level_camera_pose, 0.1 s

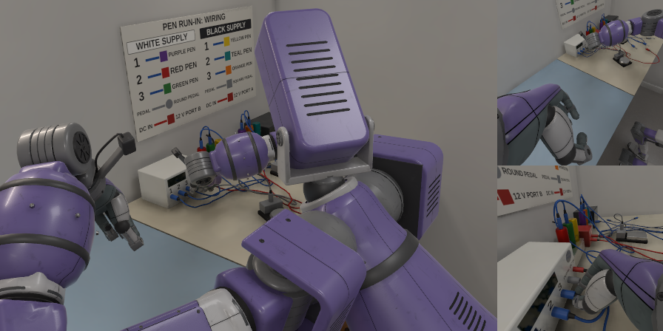R -188 615 1260, -50 77 39, 62 0 78, 0, tips 14 37 124, 16 55 126, 6 44 68, -10 41 60. L -193 404 635, 43 90 -9, 33 -24 -91, 15, tips 17 -26 107, 17 -68 108, 6 -44 74, -10 -40 66. Base. Camera 1456, -2 40 92, 100 5 0
R453654565450577539562500578000t500500500i500500500m500500500r500500500 L452601409543590491533476409015t500500500i500500500m500500500r500500500 B500500500

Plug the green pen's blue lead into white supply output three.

R453654565449576539561501579000t502505499i501495498m500500501r500500501 L452601409543590491533475409015
